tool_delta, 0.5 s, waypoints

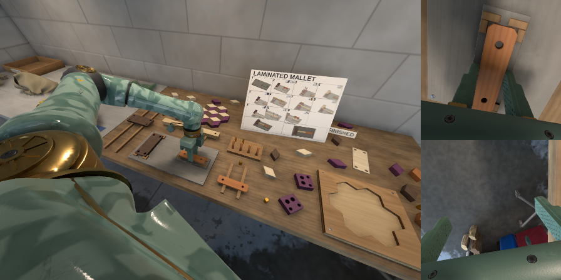R 515 410 -128, 0 100 0, 36 0 93, 110. L -76 515 401, -6 99 -12, 37 13 92, 31. Base. Camera 554, 0 72 69, 100 0 0

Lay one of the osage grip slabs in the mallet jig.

R500501499 L501498506485500500470 B500500500
